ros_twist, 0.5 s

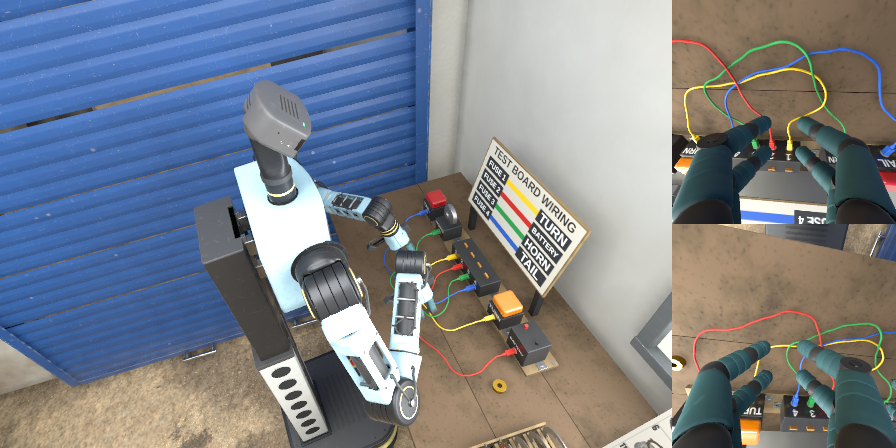R 316 -128 931, 14 5 -99, -7 100 4, 26, tips 18 -21 131, 19 21 131, -19 21 131, -19 -21 131. L 378 59 926, 38 -11 -92, 12 99 -7, 26, tips 18 21 131, 19 -21 131, -19 -21 131, -19 21 131. Base. Camera 11 -684 1922, 15 69 -71, 93 -34 -14

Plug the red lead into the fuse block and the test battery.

right_twist: {linear: {x: -0.041, y: 0.072, z: 0.008}, angular: {x: -0.02, y: -0.03, z: 0.03}}
right_gripper: {position: 0.026}
right_thumb: {thumb_x: 0.000, thumb_y: 0.000, thumb_z: 0.000}
right_index: {index_x: 0.000, index_y: 0.000, index_z: 0.000}
right_middle: {middle_x: 0.000, middle_y: 0.000, middle_z: 0.000}
right_ring: {ring_x: 0.000, ring_y: 0.000, ring_z: 0.000}
left_twist: {linear: {x: -0.027, y: 0.019, z: 0.006}, angular: {x: -0.05, y: -0.15, z: 0.00}}
left_gripper: {position: 0.027}
left_thumb: {thumb_x: 0.000, thumb_y: 0.000, thumb_z: 0.000}
left_index: {index_x: 0.000, index_y: 0.000, index_z: 0.000}
left_middle: {middle_x: 0.000, middle_y: 0.000, middle_z: 0.000}
left_ring: {ring_x: 0.000, ring_y: 0.000, ring_z: 0.000}
cmd_vel: {linear: {x: 0.000, y: 0.000}, angular: {z: 0.000}}
